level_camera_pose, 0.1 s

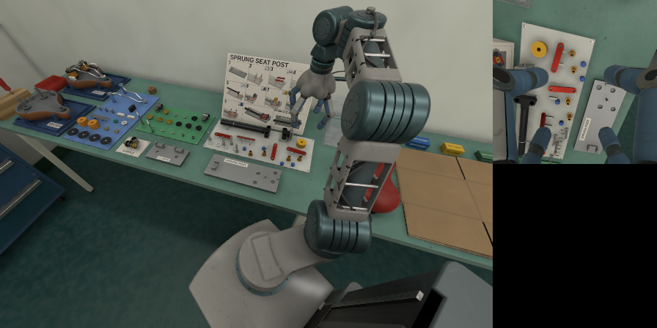R 203 432 539, 0 100 0, -77 0 -64, 93, tips 0 -54 157, 58 0 158, 0 58 158, -58 0 158. Camera 1465, 0 79 61, 100 0 0
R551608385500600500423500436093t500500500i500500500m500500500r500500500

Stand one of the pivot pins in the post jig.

R551608385500600500423500436072t500512500i488500500m500488500r512500500
